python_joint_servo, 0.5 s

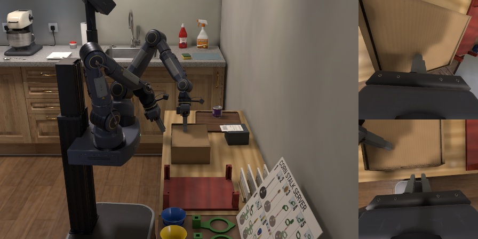R joints -59 0 -28 141 -51 36 63, 323 -134 148, 42 4 -91, 8 -100 0, 16. L joints -18 36 6 107 6 32 21, 426 -33 105, 4 -47 -88, 7 -88 47, 0. Torso joints 476. Base. Camera 527 -1899 938, -6 92 -39, 100 7 0
right.servo_j([-1.024, -0.003, -0.496, 2.465, -0.890, 0.622, 1.093])
right.gripper.move(0.016)
left.servo_j([-0.314, 0.625, 0.100, 1.872, 0.108, 0.556, 0.375])
left.gripper.move(0.000)
torso.move(0.476)
base.move(0.000, 0.000, 0.000)

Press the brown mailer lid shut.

right.servo_j([-1.025, -0.003, -0.494, 2.463, -0.888, 0.626, 1.093])
left.servo_j([-0.141, 0.563, 0.194, 1.864, 0.197, 0.585, 0.235])
left.gripper.move(0.032)
